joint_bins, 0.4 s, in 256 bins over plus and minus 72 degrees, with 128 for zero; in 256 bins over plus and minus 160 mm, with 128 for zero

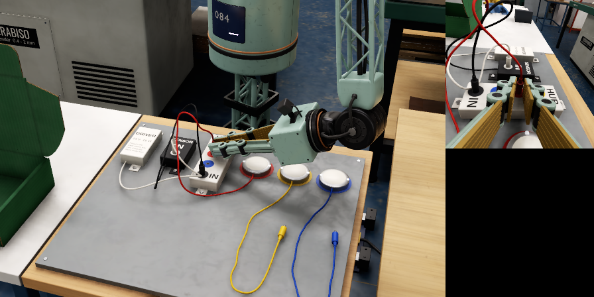R joints -51 70 92 -47 76 166, 605 334 56, 20 -88 -43, -98 -22 0, 14. Torso joints 241. Base. Camera 1480 1014 853, -64 -49 -59, -61 80 -1

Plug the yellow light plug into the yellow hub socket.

128 128 128 128 128 128 32 128 128 128 128
